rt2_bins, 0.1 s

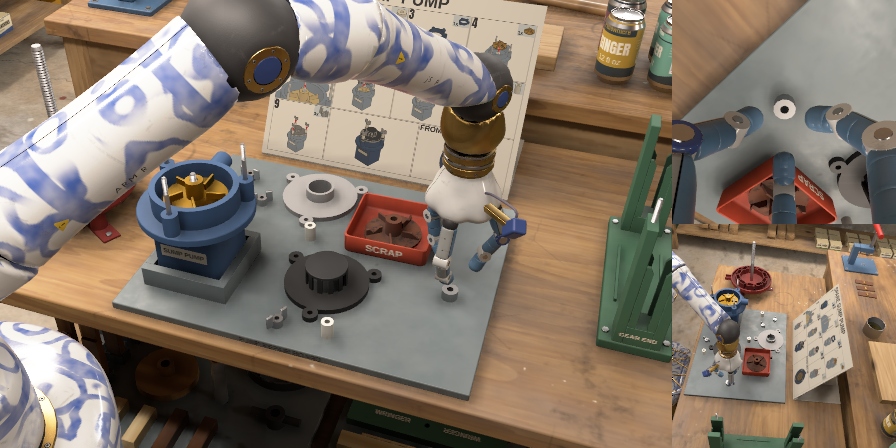R 519 -368 876, 0 0 -100, -33 94 0, 36, tips 0 -26 147, 23 13 147, -23 13 147. Base. Camera -247 -452 1530, 75 24 -62, 31 -95 1

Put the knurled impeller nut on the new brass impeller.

0 128 128 121 128 128 128 189 128 128 128 128 128 128 128 128 128 128 128 128
